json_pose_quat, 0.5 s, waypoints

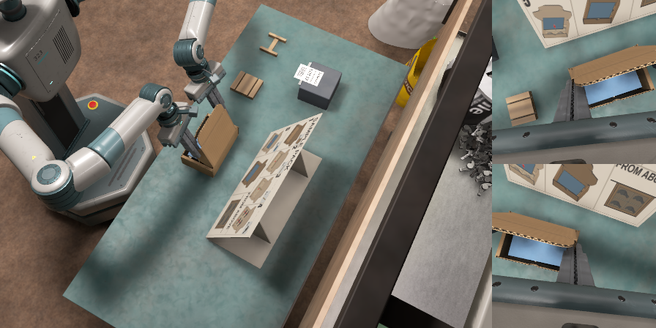R 651 -94 122, 39 -3 -92, 5 -100 5, 2. L 666 68 122, 39 -4 -92, -24 -97 -6, 2. Base. Camera 1051 -663 1539, -16 38 -91, 92 39 1
{"right": {"position": [0.651, -0.094, 0.122], "rotation": [0.021, 0.979, 0.032, 0.200], "gripper": 0.002}, "left": {"position": [0.666, 0.068, 0.122], "rotation": [0.003, -0.972, 0.125, -0.201], "gripper": 0.002}, "base": [0.000, 0.000, 0.000]}

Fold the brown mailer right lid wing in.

{"right": {"position": [0.642, -0.088, 0.114], "rotation": [0.009, 0.962, -0.062, 0.265], "gripper": 0.004}, "left": {"position": [0.655, 0.064, 0.113], "rotation": [-0.015, -0.964, 0.029, -0.263], "gripper": 0.004}}
